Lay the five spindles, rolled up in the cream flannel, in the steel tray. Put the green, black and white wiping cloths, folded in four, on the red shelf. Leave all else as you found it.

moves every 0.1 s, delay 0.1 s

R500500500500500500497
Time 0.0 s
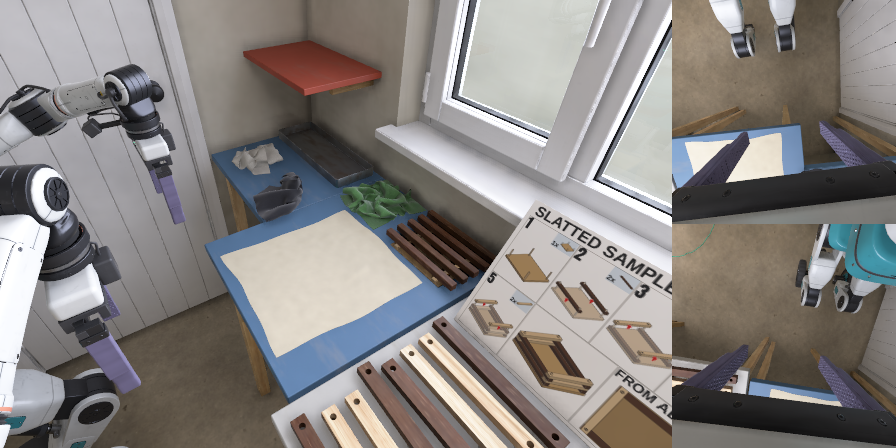C540 R422624326500600500443500582128e425590259 L407629420500600500443500582128e340584445

R502501501500502500500 L499499501500498498500
R505502504501506500490 L498497503499494496500e488492508
R507503507501510500500e498494499 L496495505498491494500
R510504508501513499485e497491499 L494493505498489492500
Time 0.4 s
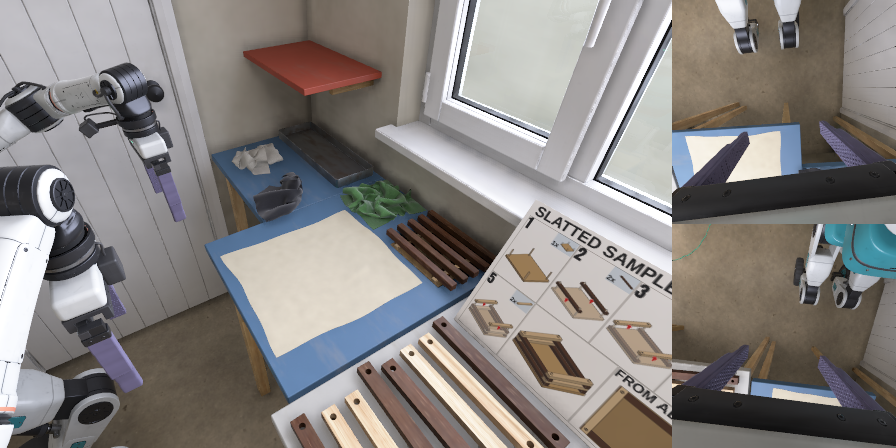C540 R424624327500600501449499586118e425590259 L406628421504600499438503579128e337583447

R512504509502514499500e498494499 L494493506498487490500
R512504509502514500494 L494492507498486490500
R511505509502515500500 L494493507498487491500
R512505510502515499494 L494493507498487491500e476498513
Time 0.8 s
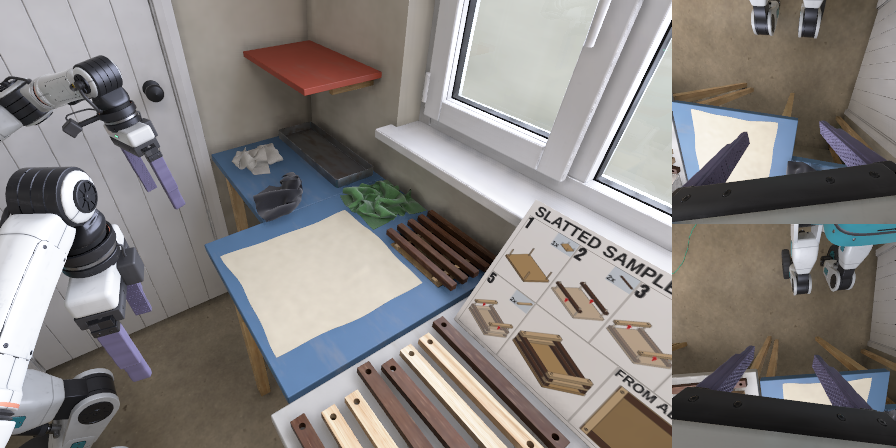C540 R429626331500600503468497595106e425587259 L403625424519598499425515565128e327582454

R512504509502514499500 L494493508498487490500
R512504509502514499493 L493492508498487490500
R512505509502515499500 L493492508498487491500
R512505510502515499494 L494492508498487491500
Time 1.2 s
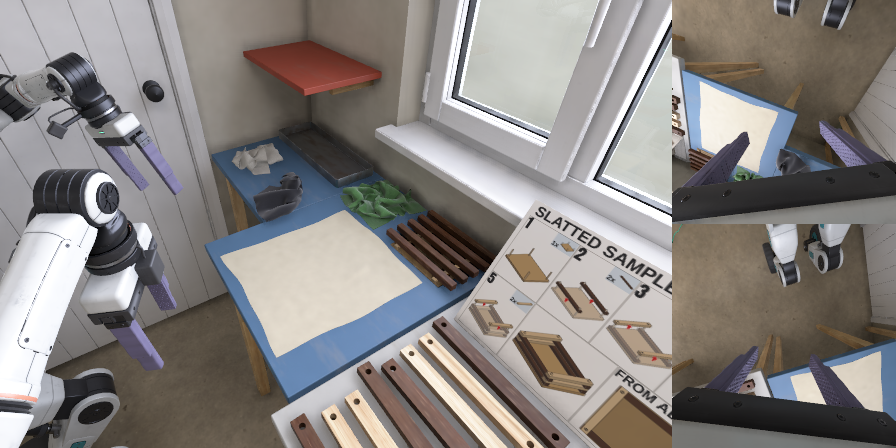C540 R434628335502600505490495599093e426588261 L400622427534594502417529548128e317582459

R512504509502514500500 L494492507498486491500
R512504509502514500494 L493492508498486491500
R512505509502515499500 L494492508498487490500
R511505509502515499494 L493492509498487490500
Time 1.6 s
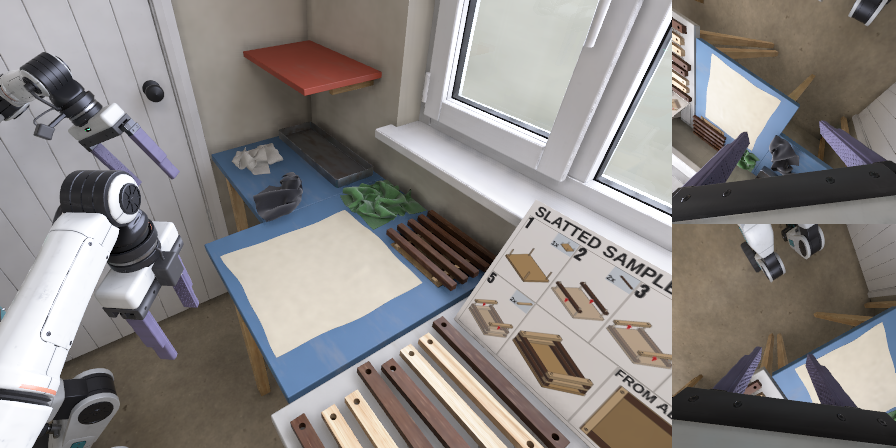C540 R439630339504600508512492599081e427588264 L398618430546589508414542530128e308583463

R512504509502514499500 L493492508498487491500
R512504509502514499493 L493492508498487491500
R512505509502514499500 L493492509498487491500
R512505509502514500494 L493492509498487490500
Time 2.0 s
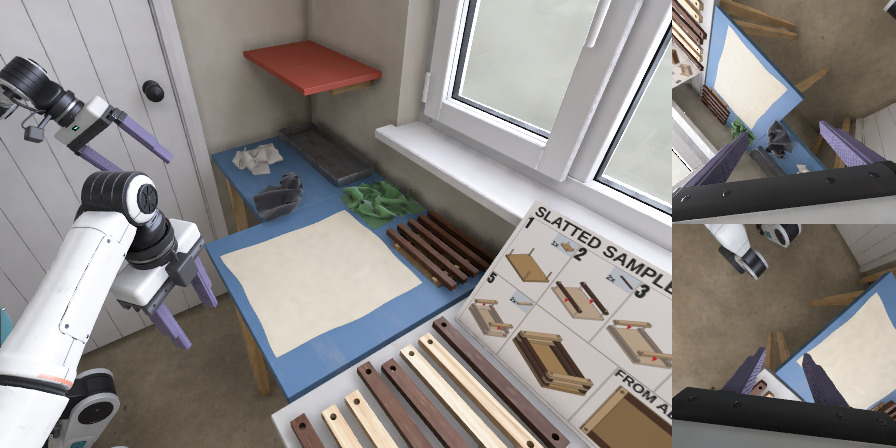C540 R444632343507599509534489594068e428588266 L395615434556581516417555511128e300584465

R512504509502515500500e501497506 L493492509498487490500
R512504509502515499493 L492491509498487491500e486498500
R512504509502514499500 L492491509498486491500
R512505509502514499494 L492491509498486491500
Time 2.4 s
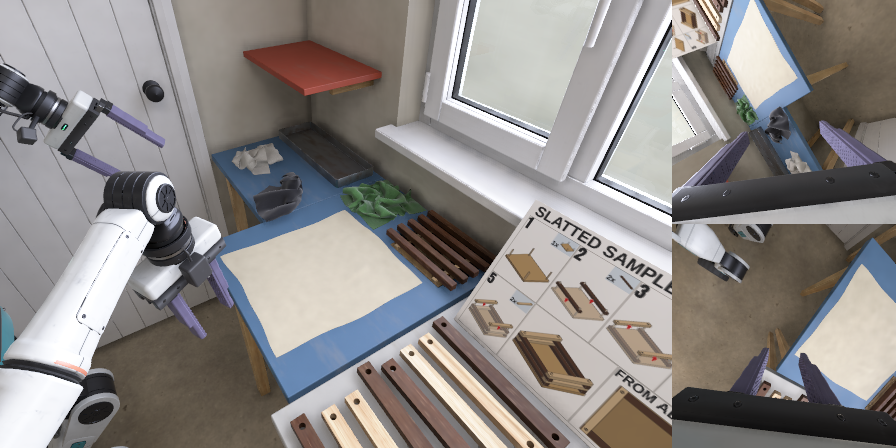C540 R449634347509599510553487583055e429587269 L391611438564573526426567493128e293584465

R512505509502515499500 L492492510498487491500
R512504509502515499494 L492492509499487490500
R512504508502514499500 L492492509499487490500
R512505508502514500500 L491492509498487491500
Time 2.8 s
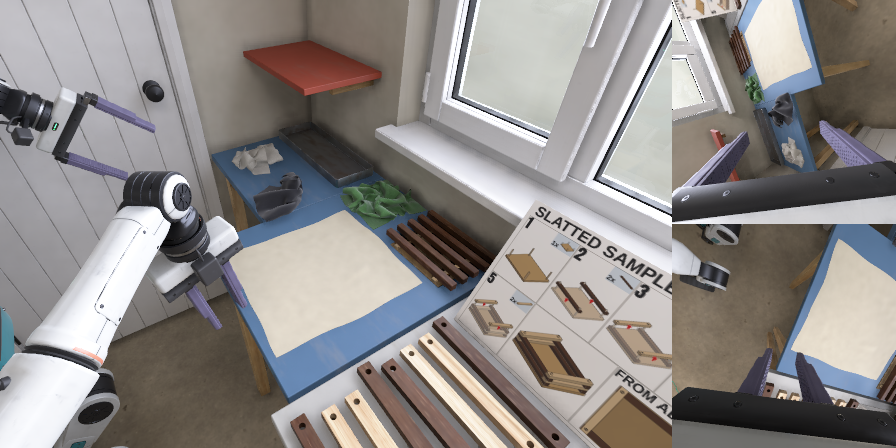C540 R455636351512599510571484569043e430587273 L388607442567564537440577478128e289584465

R510504508502512500500 L492492508498489492500
R507503506501509499500 L495495506499492495500
R504501503500505499500 L497497503500495497500
R502500501500501500503 L499499501500498499500
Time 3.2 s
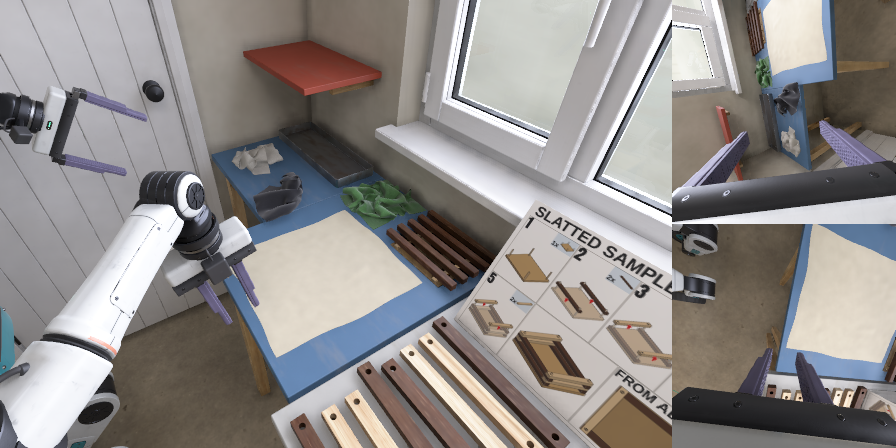C540 R458638354514599510581483556043e431588276 L385604445568558546452582468128e287584465

hold
hold
hold
R500500500500500500494
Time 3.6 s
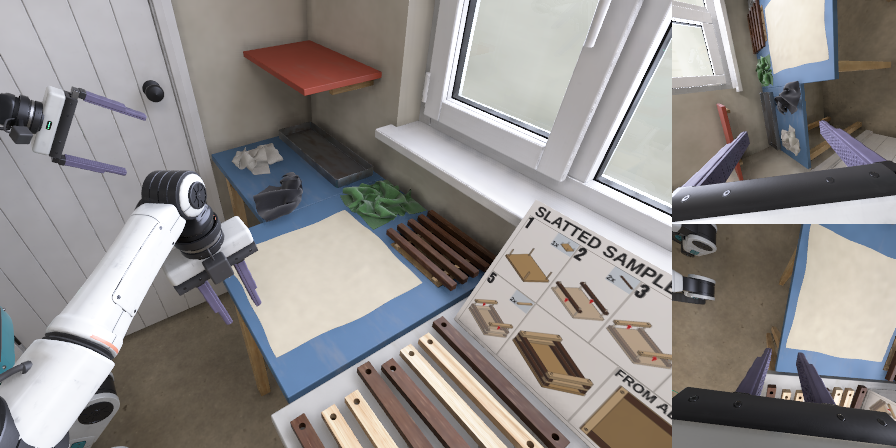C540 R459638354514599510581483556046e431587277 L385604445567557547453582467128e288584465

hold
hold
hold
B501500499
B508500490
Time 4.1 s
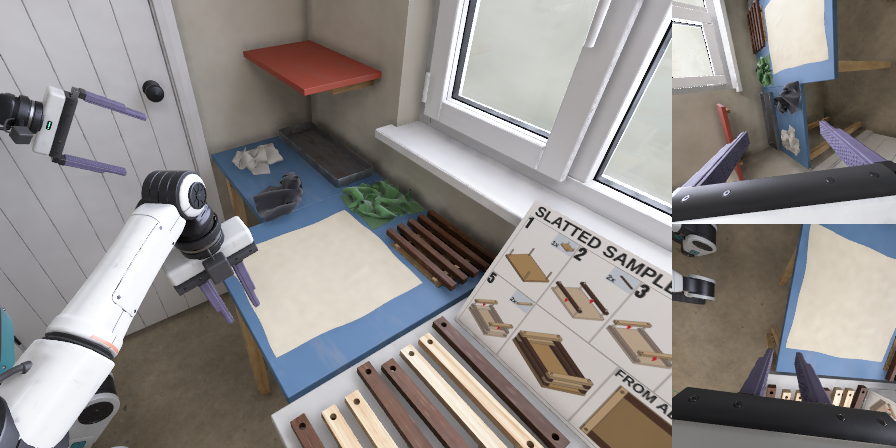C540 R459638354514599510581483556040e431587277 L385604445567557547453582467128e288584465

B520500474
R501502499 L503501500 B533499458
R501502499500501500500 B543498445
R501501499 B550497436
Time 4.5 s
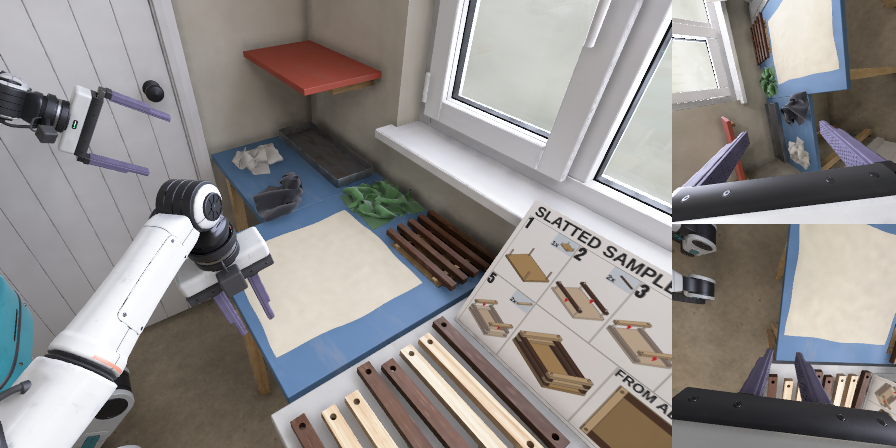C540 R468638346515598508586483548040e433588273 L403604443572557540450582472128e304584471

B552497433
L501500499 B550497435
B545497442
B537498453
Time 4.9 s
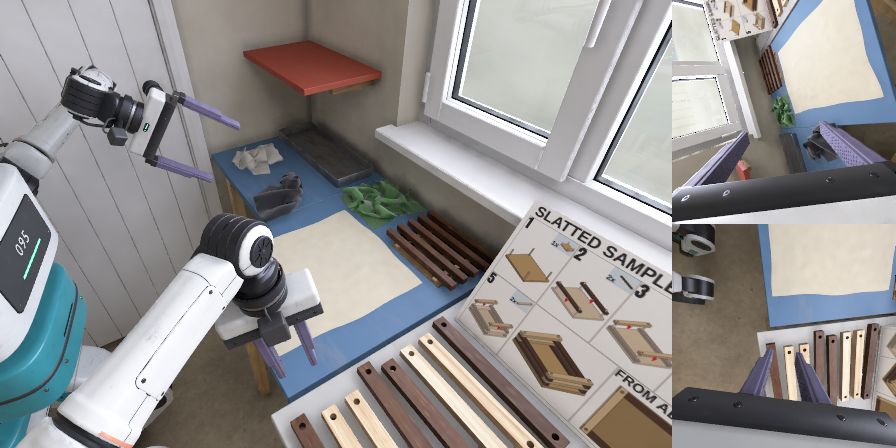C540 R487638325517598505594483530040e437588261 L443604434578557525445582482128e350584481

B525499467
L498499501 B512500484
R499498501 L497499502 B507500502
R499499502 B514500520
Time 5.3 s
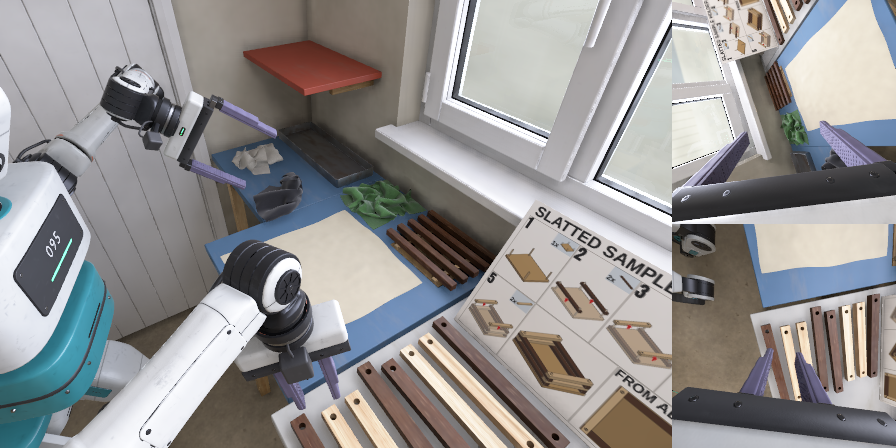C540 R494638316517599504596483522040e439588254 L459604428580557519444582487128e376583482

B528501537
R502502502500499500500 L502502501 B542502551
B551502560
L500501501 B554503565
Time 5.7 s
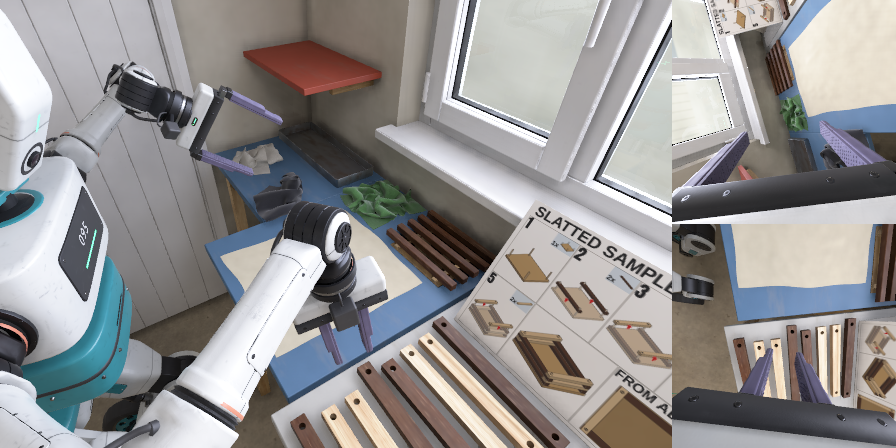C540 R510638338517598506592482534040e459588267 L461604445577557529446582480128e373584487

B553503565
L499500501 B548503559
B540502549
R500499499500500500500 B528501535
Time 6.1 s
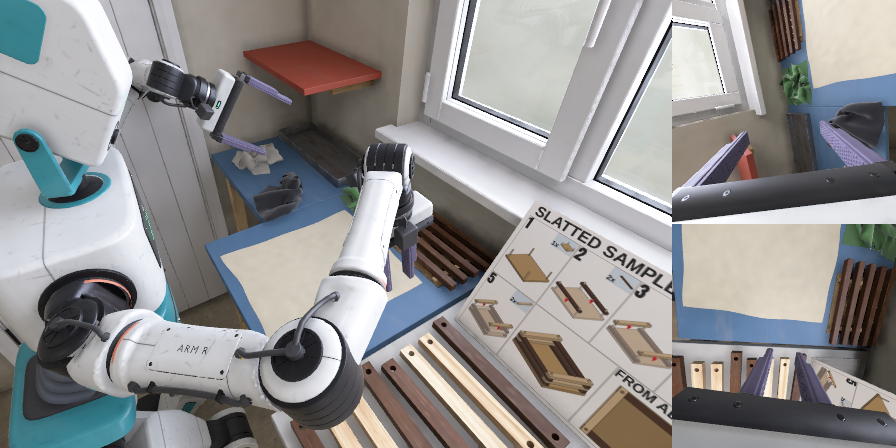C540 R529638372515598509585483550040e495588297 L463604468571557541450582471128e368584496

B514500518
R499499498 L500498498
R499499498 L499498498
R500500501500500500500 B494501493
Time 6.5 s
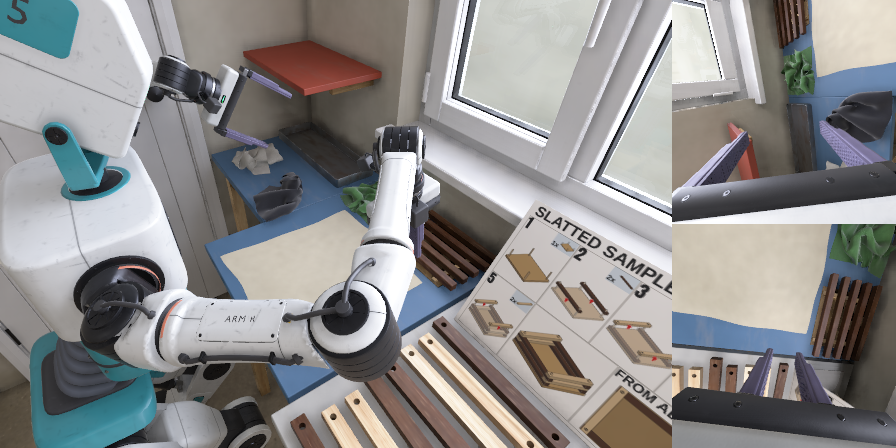C540 R535638385514599510582483555040e506588309 L462604477568557546452582468128e365584499

B489502488
hold
hold
hold
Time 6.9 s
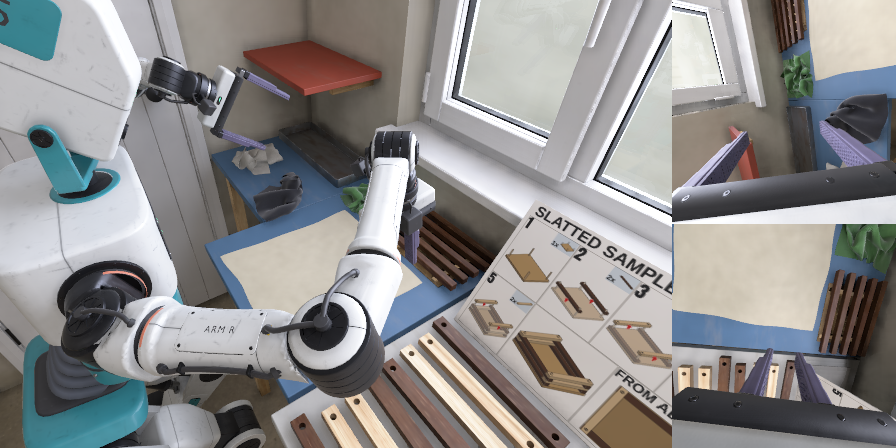C540 R532637381515599509583483553040e502588305 L461604474569557544452582469128e366584498

hold
hold
hold
hold
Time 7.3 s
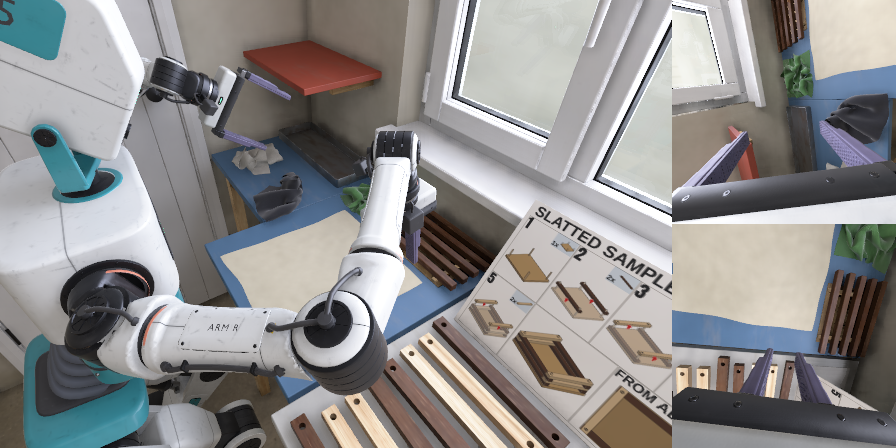C540 R533638381514599509583483553040e502588305 L462604475569557544452582469128e366584498

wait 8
B499500499
B497500496
B495500494
B495500494
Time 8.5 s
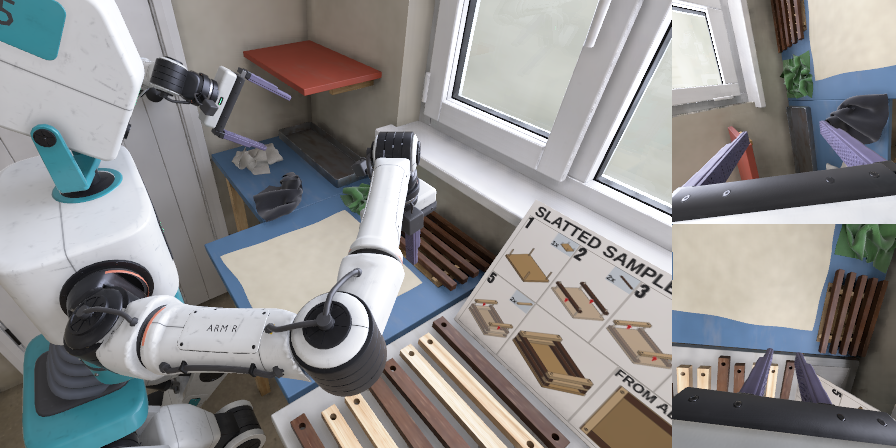C540 R532638381514599509583483553040e501587304 L462604474569557544452582469128e366584498

R500500500500500500503 B500500500
R503503506
R507508516500500500497 L500501501
R511512524
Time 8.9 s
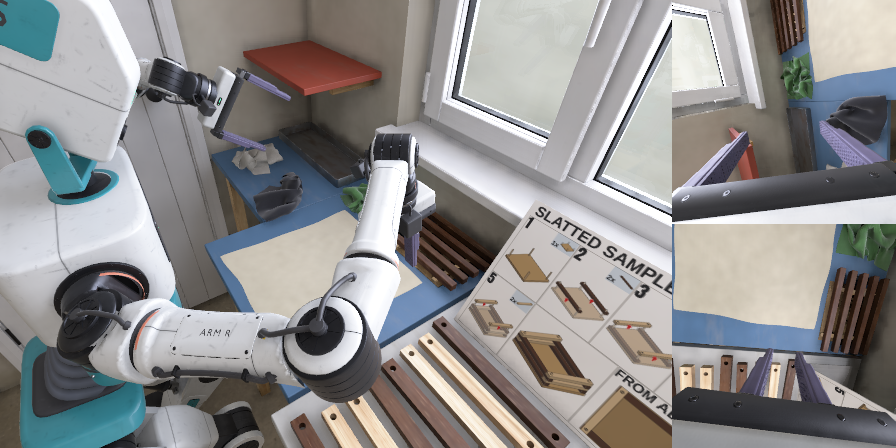C540 R532638380514599509583483553040e501588304 L462604473569557544451582470128e366584498

R514515530500500500495 L500499499
R516518533
R516519535500500500489
R516518535
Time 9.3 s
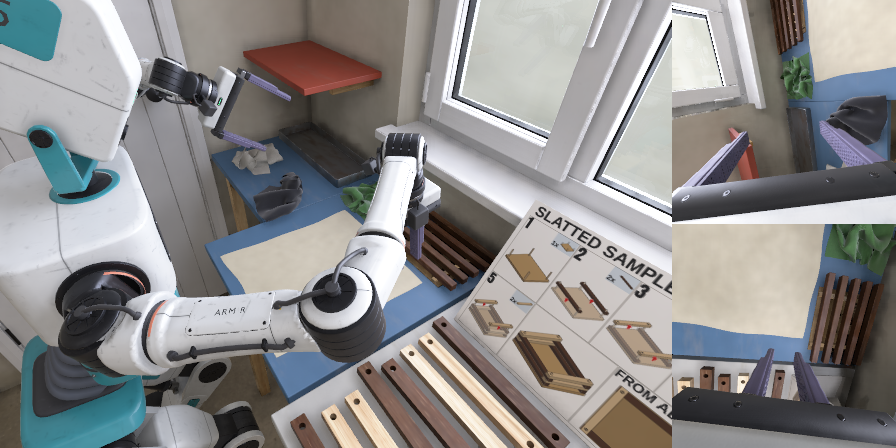C540 R537643391514599509583484553036e503589317 L462604473569557543451582470128e366584498

R517518536500500500500
R517518535
R517517535501500499497
R514514530501500499500
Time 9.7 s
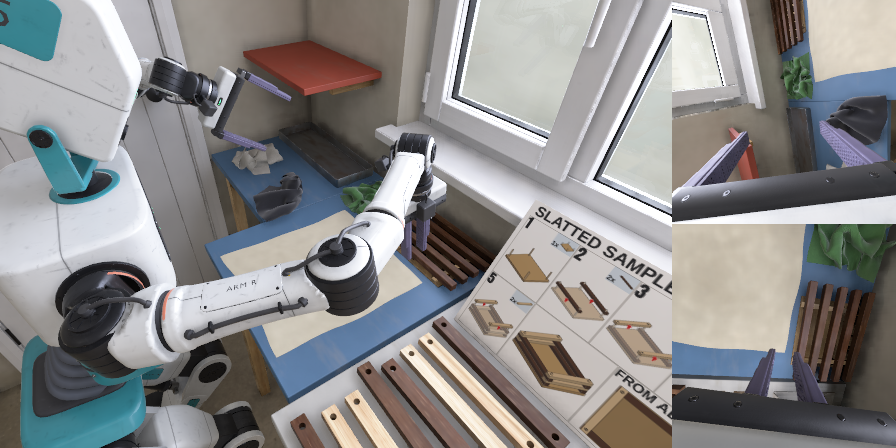C540 R545652408512599508584485553032e503593336 L462604473569557544451582470128e366584498

R510510522
R506506512
L500500500
R501500501
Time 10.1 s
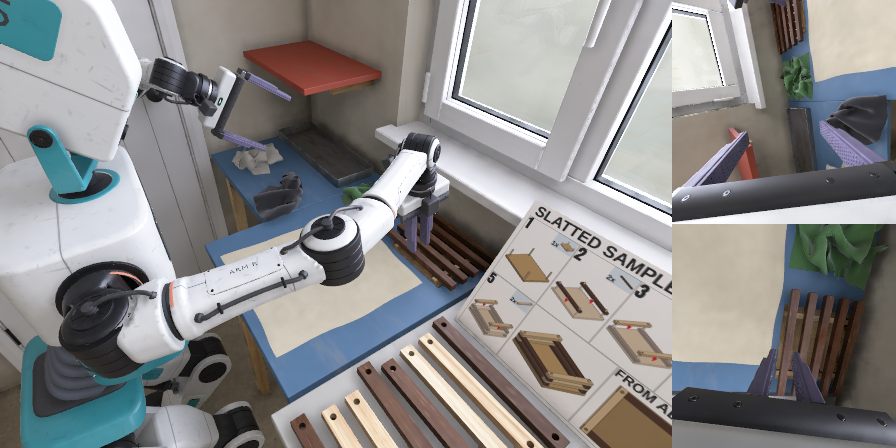C540 R549657418513599508584485553029e499596350 L462604473569557544451582470128e366584498

hold
hold
R501502501
R502505501
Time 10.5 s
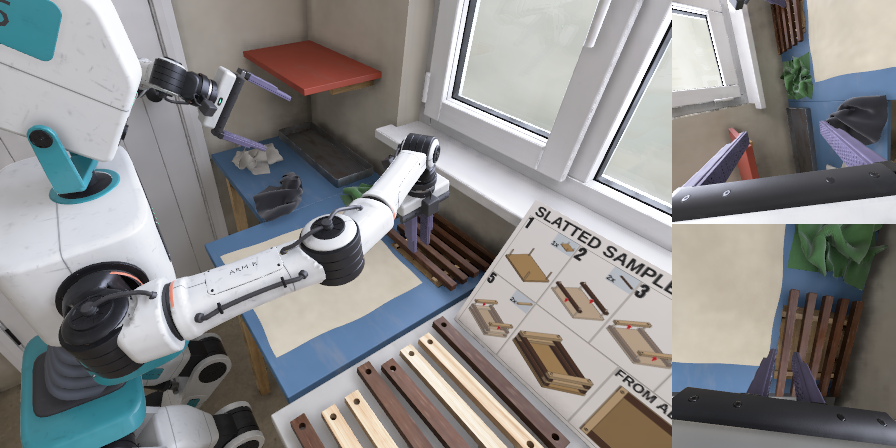C540 R549657418513599509584484552029e499597350 L462604473570557543451582470128e366584498

R502510502
R502513503
R502515504
R503515504
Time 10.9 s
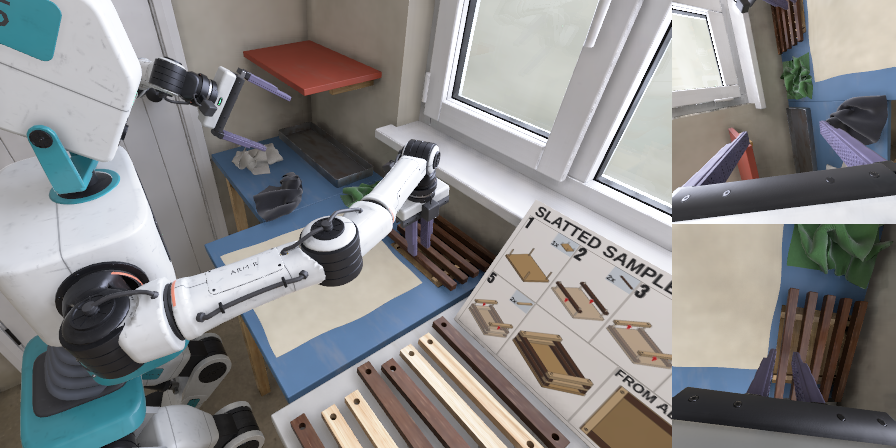C540 R550661419513599509584484552029e499599351 L462604473569557543451582470128e366584498

R503515503
R503515502
R502513501
R501509500
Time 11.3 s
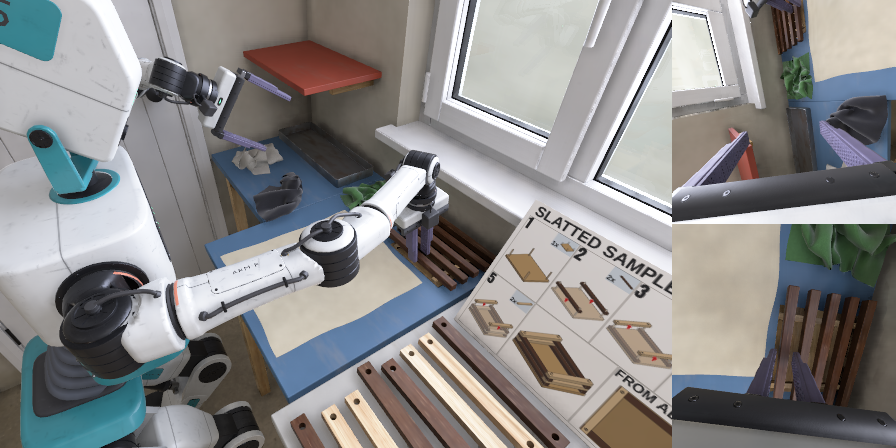C540 R551668420513599508584484552029e498602354 L462604473569557543451582470128e366584498

R501505500
hold
R500500501
hold
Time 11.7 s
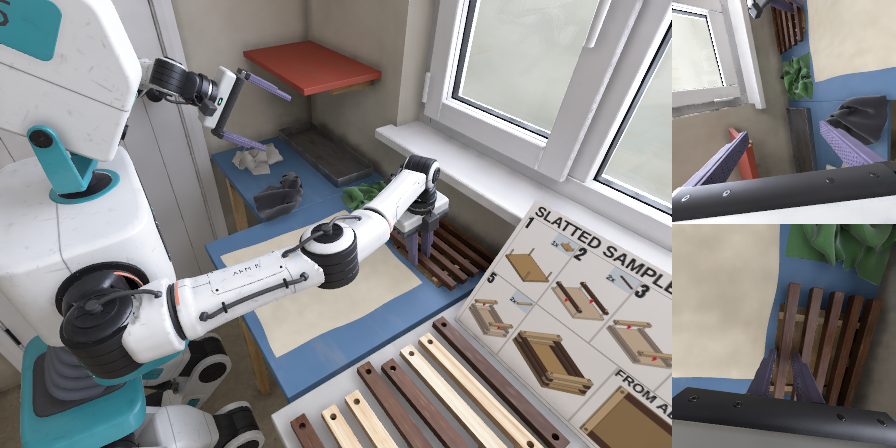C540 R552670420513599508584484552029e498603354 L462604473570557543451582470128e366584498

R500500500500500500471
R500500500
hold
hold
hold
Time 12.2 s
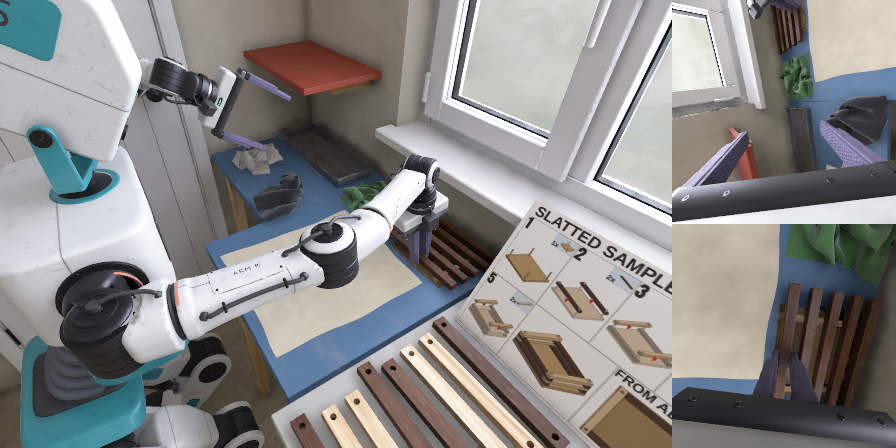C540 R552670420513599508584484552017e498603354 L462604473570557543451582470128e366584498

hold
R498491499
R496482499
R490479499
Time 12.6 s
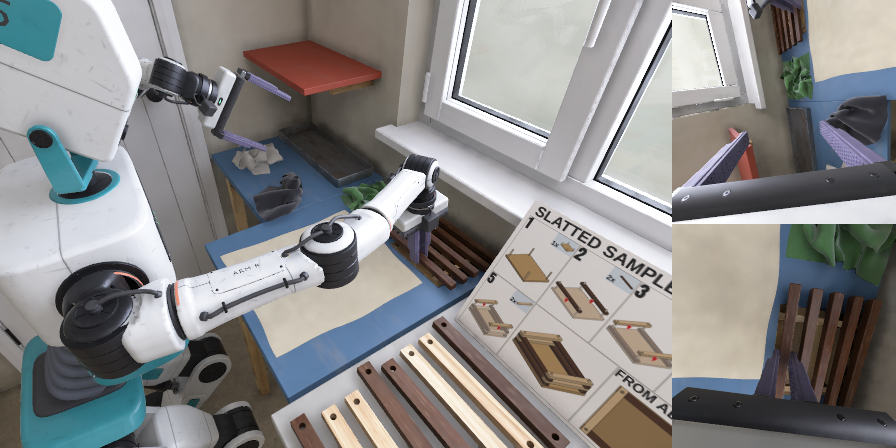C540 R551669420513599508584484553017e498603354 L462604473569557543451582470128e366584498

R482483499499500500500
R474489501
R468496503499500501500
R465500504
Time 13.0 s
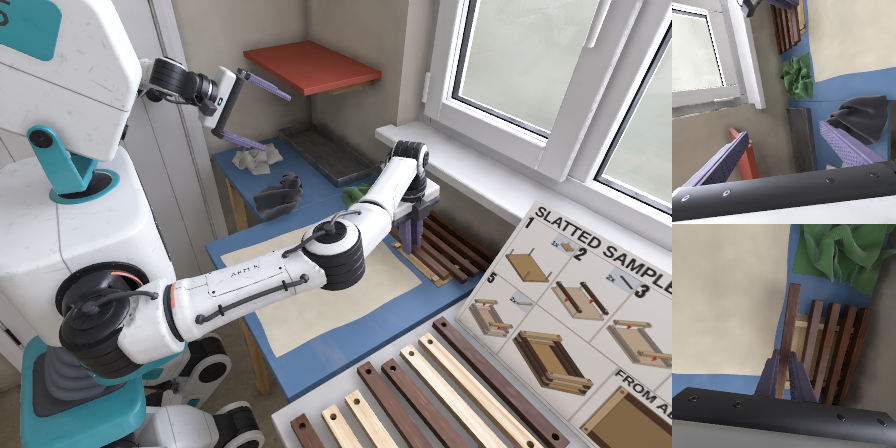C540 R544662420514599508583484553017e500598348 L462604473570557543451582470128e366584498

R464500505500500502500
R464500504500500502500
R464500504
R464500505499500501500e499494500
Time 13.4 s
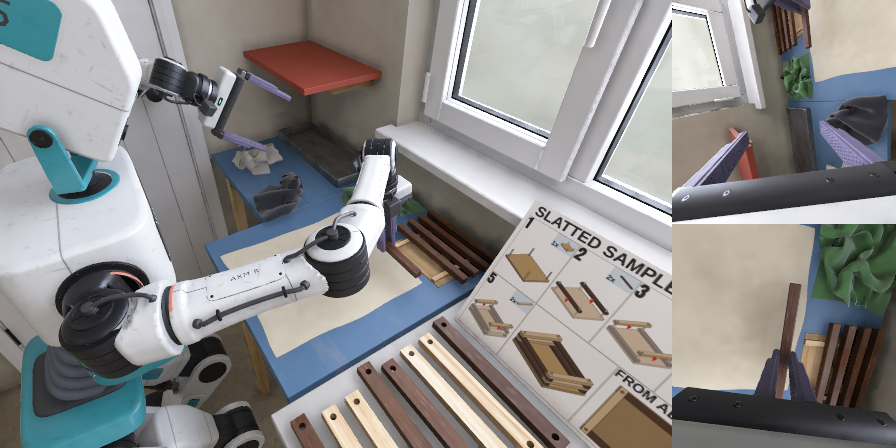C540 R529662422513599508584485553017e501597344 L462604473570557543451582470128e366584498

R465499505e498492502
R465500505499500502500
R467502504
R475510503
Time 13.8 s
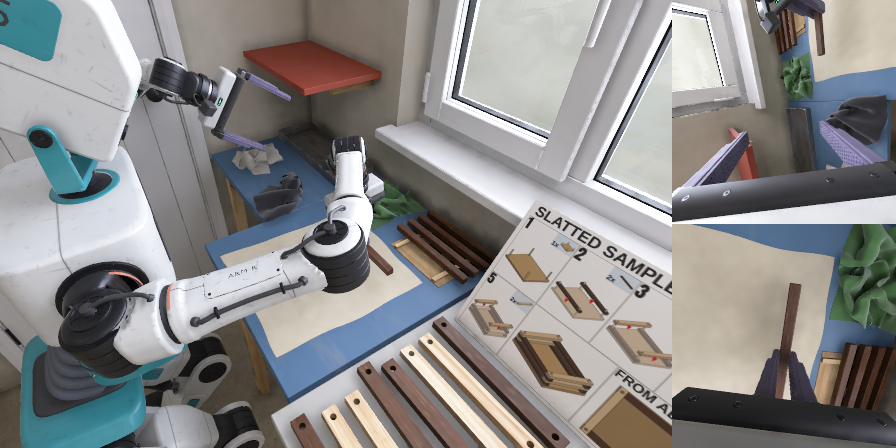C540 R513662424512599506584487553017e501594345 L462604473569557543451582470128e366584498

R483517502
R492519501
R498515500
R500508500
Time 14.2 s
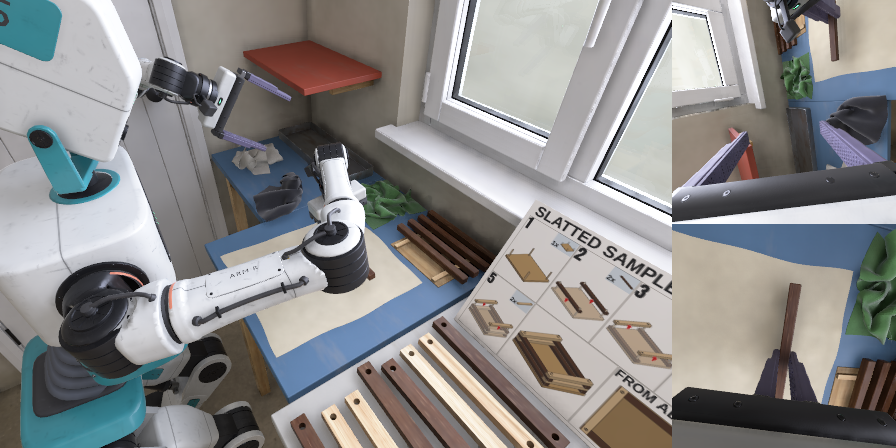C540 R505668425511599506584488553017e501596346 L462604473569557543451582470128e366584498

hold
R500500500
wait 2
R500501500499500502500
R500502500498500504500
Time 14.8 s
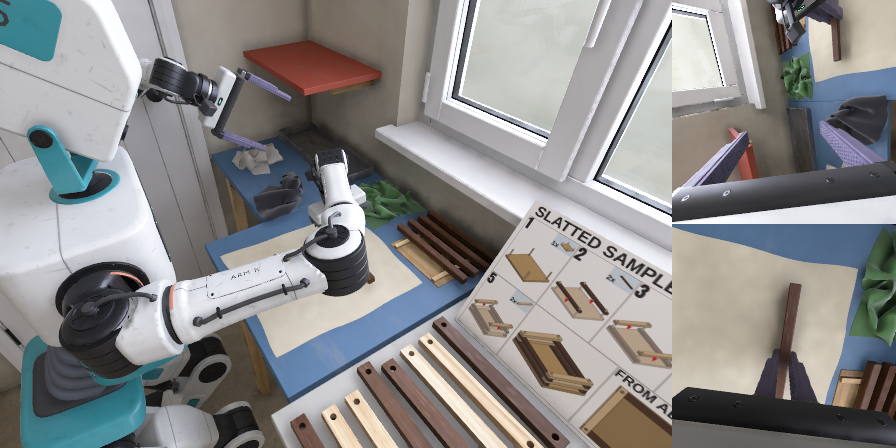C540 R505670425511599506584488553017e501598346 L462604473570557543451582470128e366584498

R500503499497500505500
R499503499497500505500
R499503499497500505500
R499503500498500504500
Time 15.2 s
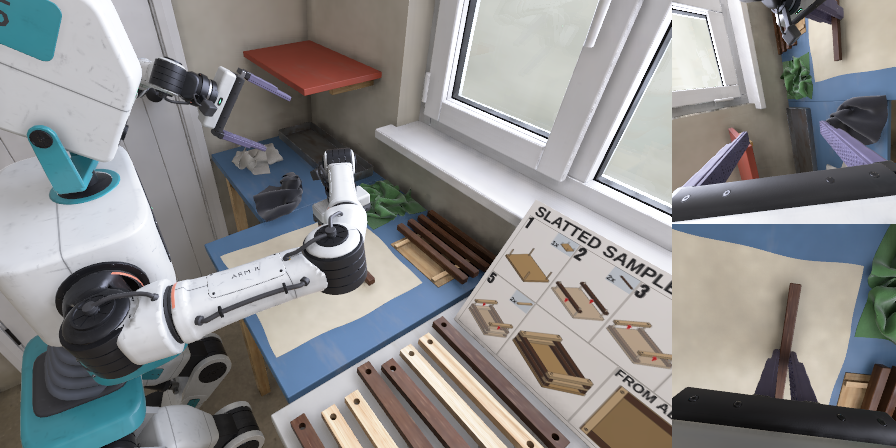C540 R505671424505600503585495553017e500599348 L462604473569557543451582470128e366584498

R500504500
R500504500
R500504500
R500504500
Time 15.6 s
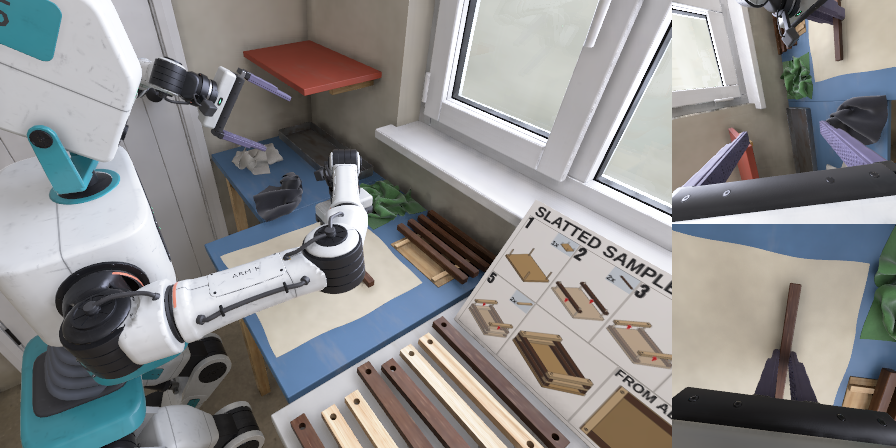C540 R505673424500600500585500553017e500601349 L462604473570557543451582470128e366584498

R500504500
R500504500
R500500500
hold
hold
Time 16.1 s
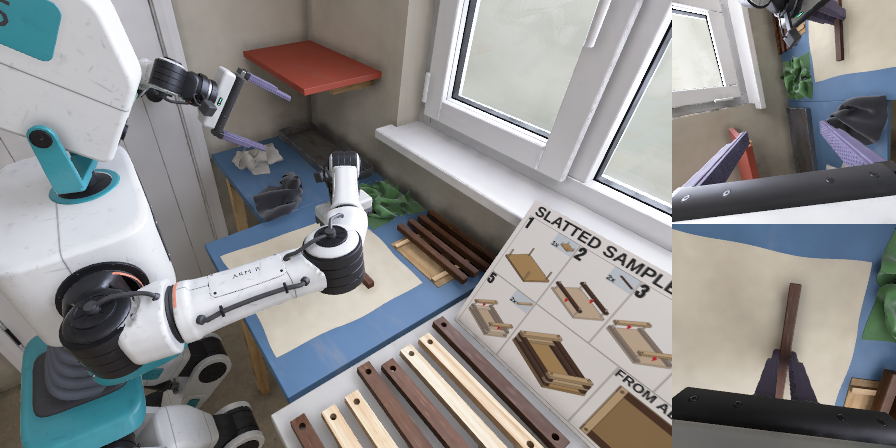C540 R505674424500600500585500553017e500601349 L462604473570557543451582470128e366584498

hold
hold
hold
R500500500500500500514
R500500500500500500511
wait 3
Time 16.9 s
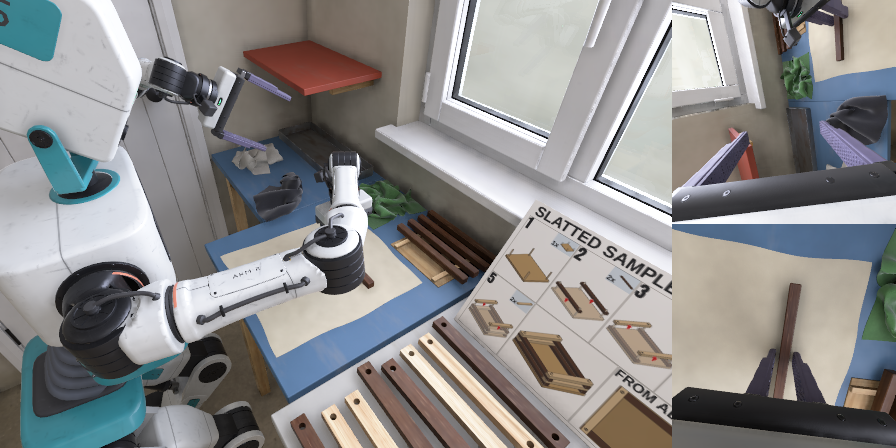C540 R505674424500600500585500553030e500601349 L462604473570557543451582470128e366584498

hold
hold
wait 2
R500489500
R502478500500500500504
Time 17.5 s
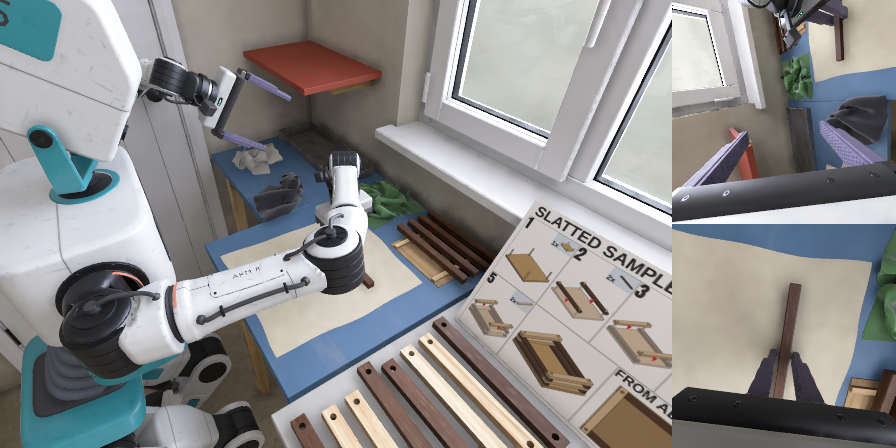C540 R505674424500600500585500553028e500601349 L462604473570557543451582470128e366584498

R509473499
R517475499501500498500
R530483499502500496500
R541491499503500494500
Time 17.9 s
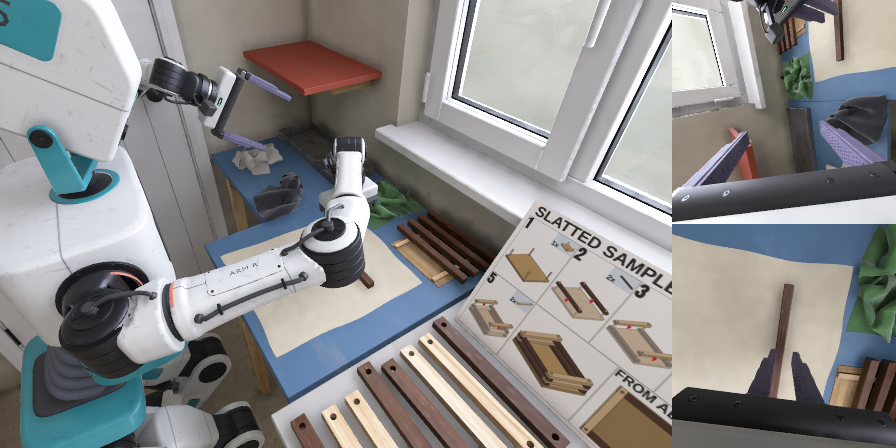C540 R508663424501600501585498553031e500596349 L462604473570557543451582470128e366584498

R545496499504500494497
R545497499504500493500
R545497498504500493500
R546496498504500493503
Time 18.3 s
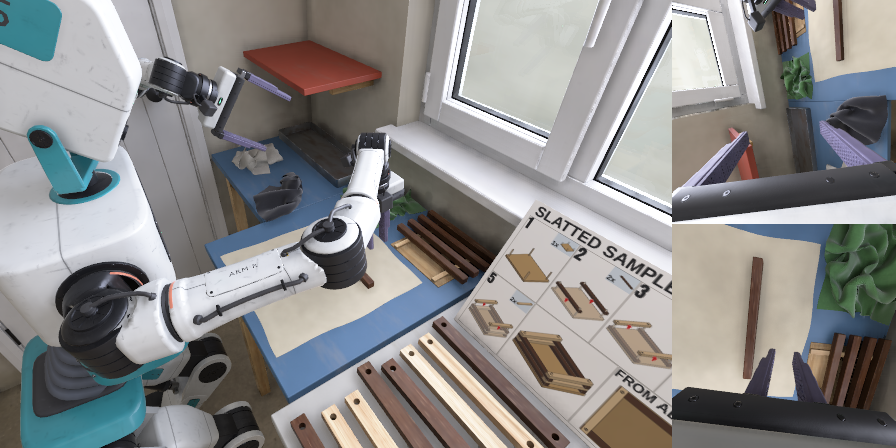C540 R527660424510599506584488553032e500596347 L462604473570557543451582470128e366584498

R546496498504500493500
R544497499504500493500
R541500500504500494495
R536505501503500494500
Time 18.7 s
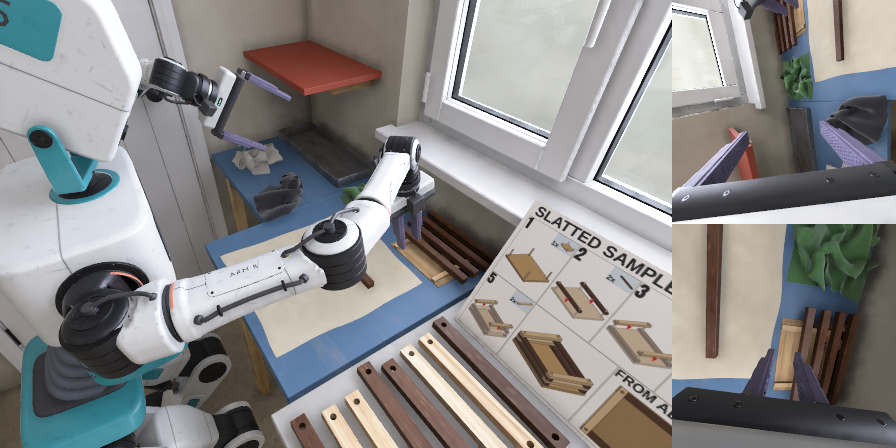C540 R547659423519597512582477552035e500597348 L462604473570557543451582470128e366584498

R524511502502500496500
R511513503
R504508502
hold
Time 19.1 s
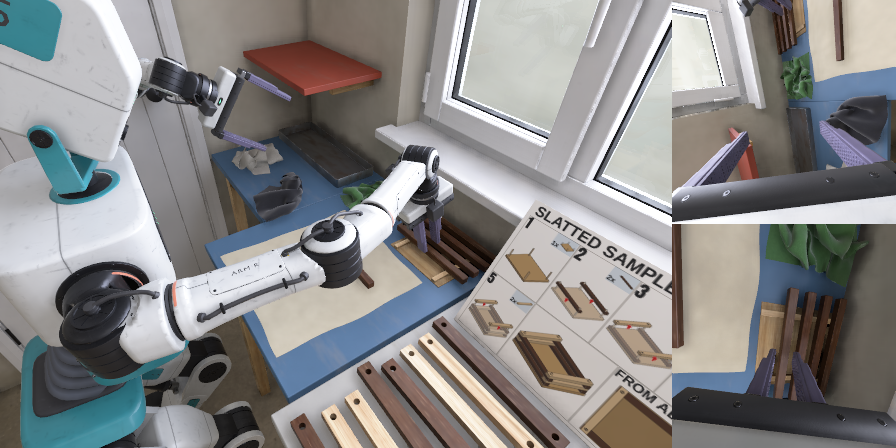C540 R558663424524596515581472551030e499600352 L462604473569557543451582470128e366584498

hold
hold
R500500500
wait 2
R501504501
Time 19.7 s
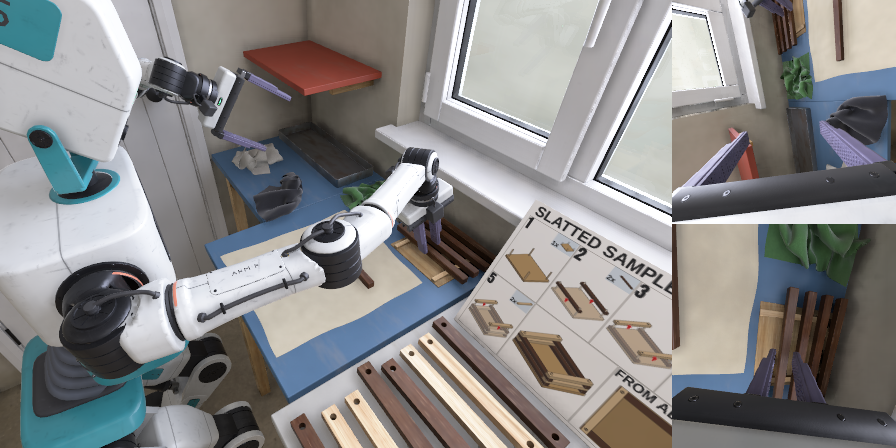C540 R558663424525596515581471551030e499601352 L462604473570557543451582470128e366584498

R502509502
R502513502
R503514502
R503512502
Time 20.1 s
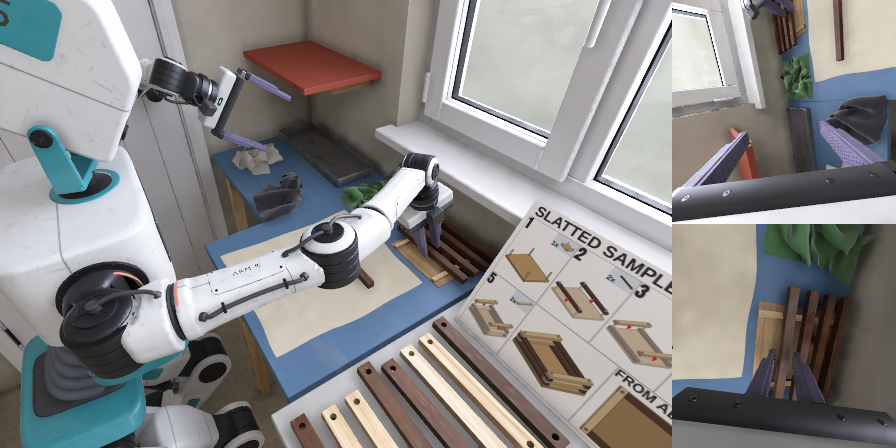C540 R559668425524596515581471551030e498602353 L462604473569557543451582470128e366584498

R502508502
R501504501
hold
hold
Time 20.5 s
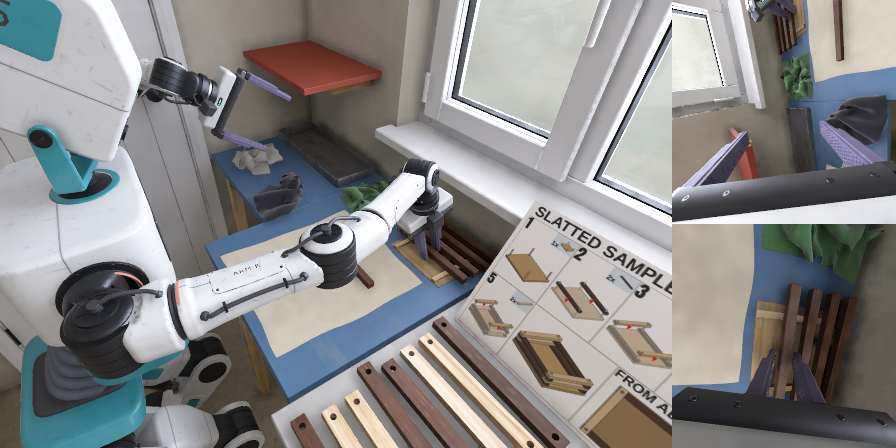C540 R559671425524596515581471551030e498605355 L462604473569557543451582470128e366584498

hold
R500500500500500500470
hold
hold
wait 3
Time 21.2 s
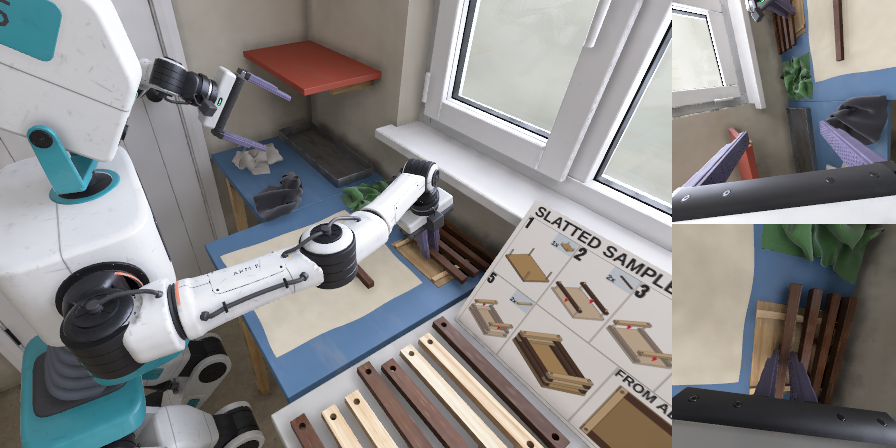C540 R560671425525596515581471551017e498605355 L462604473570557543451582470128e366584498

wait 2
R497490498
R494481496
R487477495
R479480496499501502500
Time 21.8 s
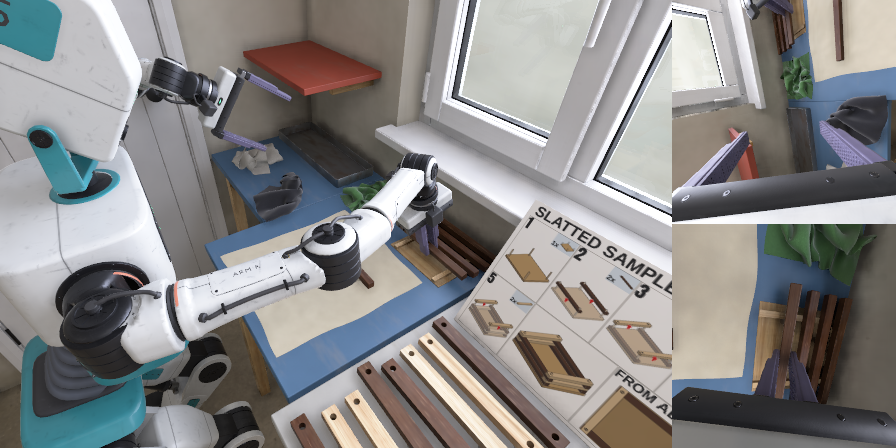C540 R558665424525596515581471551017e499602352 L462604473570557543451582470128e366584498

R471488497498501504500
R464497498497500505500
R461501498497500505500
R460502498497500505500
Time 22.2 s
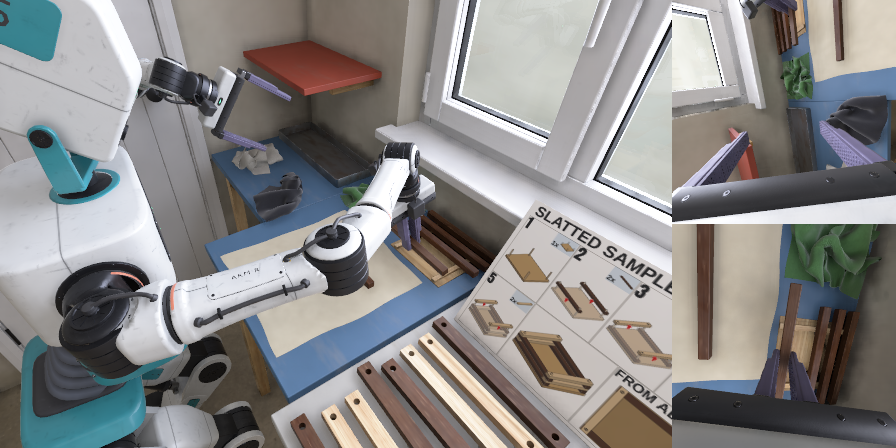C540 R544661423520597512582476551017e501598346 L462604473570557543451582470128e366584498

R460502497497500506500
R460501498497500506500
R460501498497500506500
R460501498497500505500e499494500
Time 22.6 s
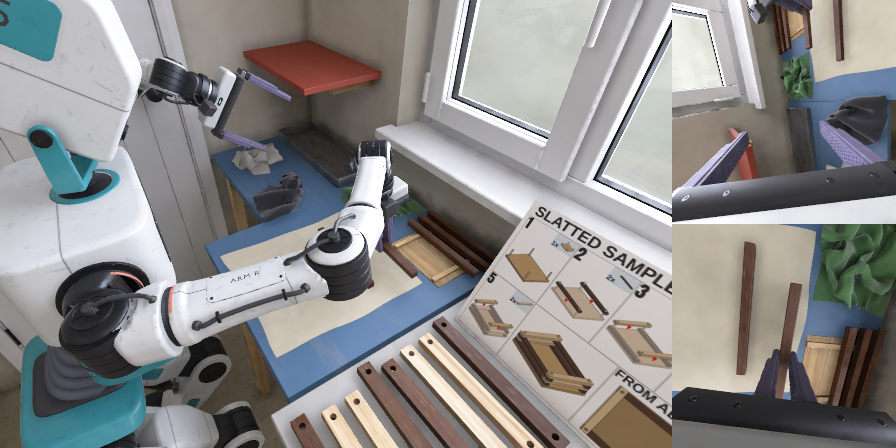C540 R527662422513599508584485552017e502597343 L462604473570557543451582470128e366584498

R460501498497500505500
R460501498497500506500
R461502499497500506500
R463504499497499505500
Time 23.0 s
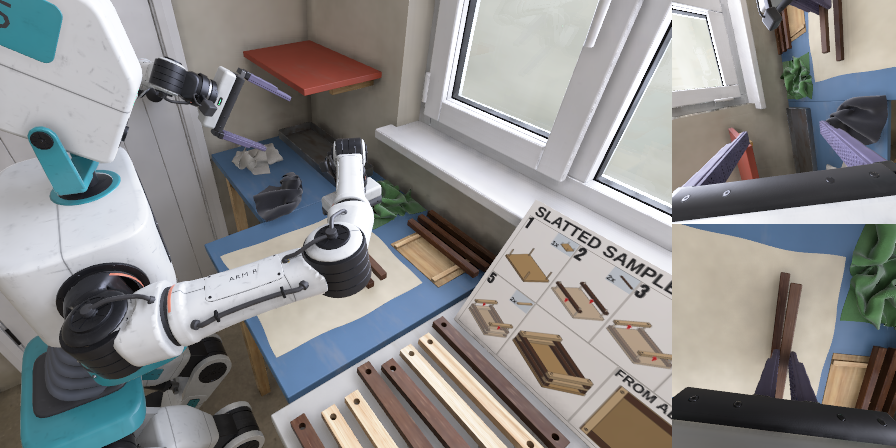C540 R509663421506600504585493552017e501595343 L462604473570557543451582470128e366584498

R470511499497499504500
R480518499498500503500
R491520499
R498516500
